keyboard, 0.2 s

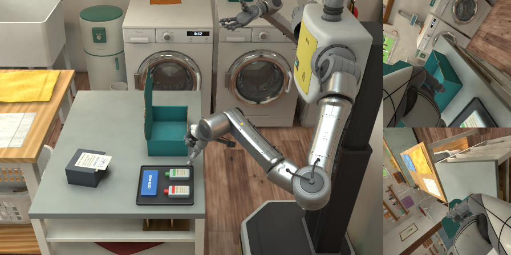R 176 682 1795, -61 -47 -63, -58 81 -4, 104, tips 9 -10 133, 25 112 135, 7 113 135, -11 113 131. L 0 970 1179, -41 91 -1, 2 0 -100, 73, tips 9 10 133, 16 -110 135, 7 -47 80, -11 -43 72. Base. Camera 1084, 0 59 81, 100 0 0

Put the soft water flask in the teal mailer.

R> a18 r25 s27 k21 q13 l6 L> x1
